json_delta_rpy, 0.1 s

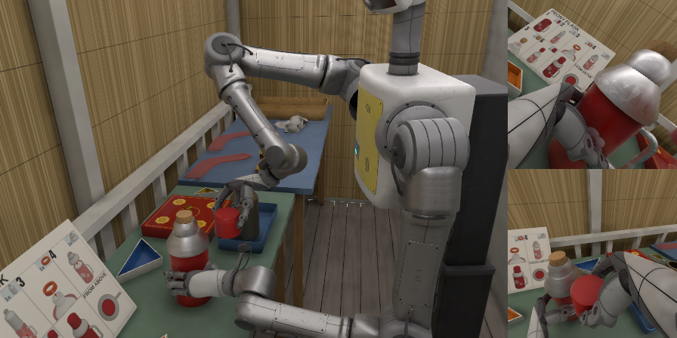R 469 -39 219, 39 43 -81, 74 -67 0, 62, tips 12 10 134, 26 88 135, 7 89 135, -11 47 60. L 578 7 88, 44 -84 -32, -89 -45 -4, 102, tips 9 10 132, 22 -113 134, 6 -104 136, -12 -104 131. Base. Camera 366 926 773, 3 -92 -39, -100 -1 -4

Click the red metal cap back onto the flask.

{"right": {"position": {"x": 8.3, "y": 3.7, "z": 22.0}, "rotation": {"roll": -0.1, "pitch": 0.1, "yaw": -0.6}, "grip": 0.46}, "left": {"grip": 0.84, "middle": {"middle_x": -0.9, "middle_y": 0.8, "middle_z": 0.2}}}
